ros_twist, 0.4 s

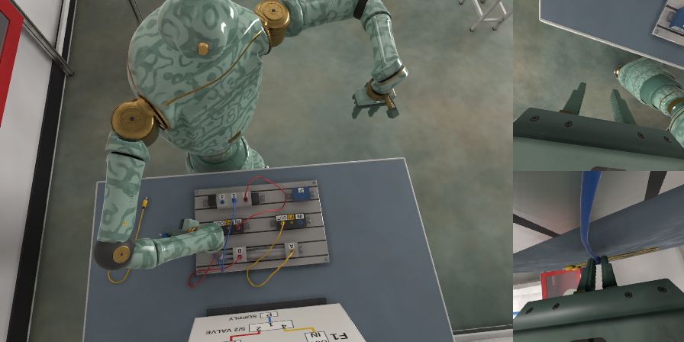R 228 -397 826, -64 -50 -58, 61 -79 0, 12. L 420 341 1019, 1 0 -100, -58 -81 0, 46. Base. Camera 535 -291 1904, -23 25 -94, 70 72 2

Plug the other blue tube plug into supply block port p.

right_twist: {linear: {x: 0.064, y: 0.119, z: 0.183}, angular: {x: 0.28, y: -0.13, z: 0.01}}
right_gripper: {position: 0.000}
left_twist: {linear: {x: 0.000, y: 0.000, z: 0.000}, angular: {x: 0.00, y: 0.00, z: 0.00}}
left_gripper: {position: 0.046}
cmd_vel: {linear: {x: 0.000, y: 0.000}, angular: {z: 0.000}}
